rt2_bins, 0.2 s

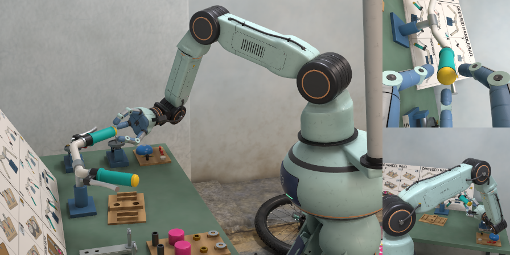R 544 -212 150, 76 65 -1, 47 -53 71, 42, tips 0 -29 146, 25 14 147, -25 15 146. Base. Camera 575 1471 733, -15 -93 -33, -99 16 -1

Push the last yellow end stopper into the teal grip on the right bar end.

0 116 118 132 123 134 128 179 128 128 128 128 128 128 128 128 128 128 128 128
